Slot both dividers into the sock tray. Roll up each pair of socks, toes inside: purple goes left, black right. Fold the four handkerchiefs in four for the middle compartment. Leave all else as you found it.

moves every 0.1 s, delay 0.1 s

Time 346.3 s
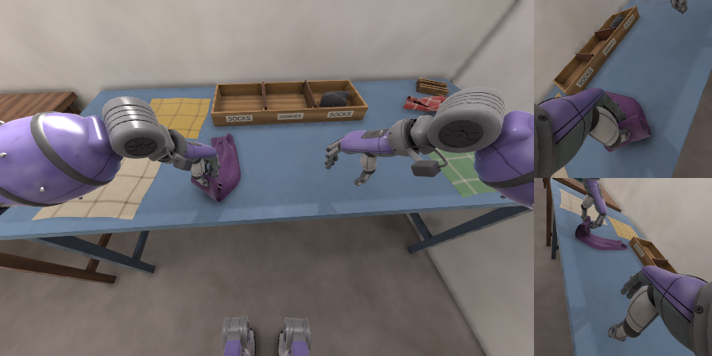C554 R547586319500600500428500570062t515508625i521586625m504586626r487586622e619544251 L461595319491598480458478412004t516459622i521441624m504440624r488443622e390549269 E500554

L506500511488494505500
L505501512487494505500
L505502512487494505500
L505503512488494504500
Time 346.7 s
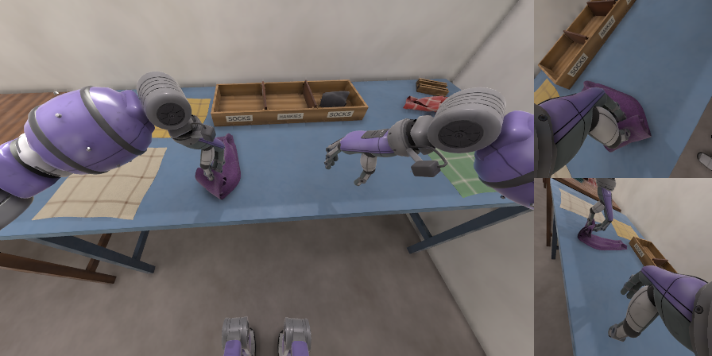C554 R547586319500600500428500570062t515508625i521586625m504586626r487586622e619544251 L463595323486590460469457415004t516459622i521441624m504440624r488443622e400550280 E500554

L504505512487494504500
L504506512487495504500
L504508512487495504500
L504509513487495504500
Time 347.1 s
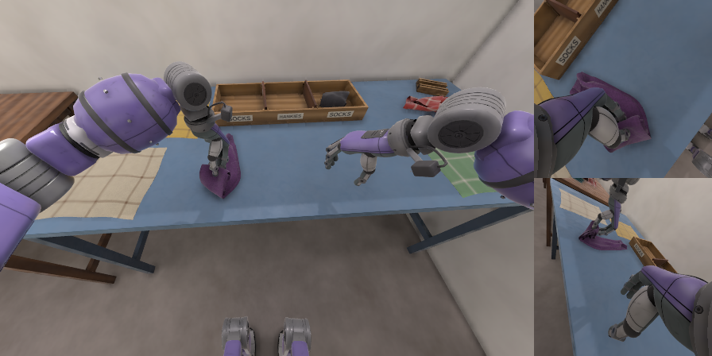C554 R547586318500600500428500570062t515508625i521586625m504586626r487586622e619544251 L465597328485578439480437425004t516459622i521441624m504440624r488443622e414550290 E500554

L503509511488495503500
L502509510489496503500
L502507508491497502500
L502505506494498501500
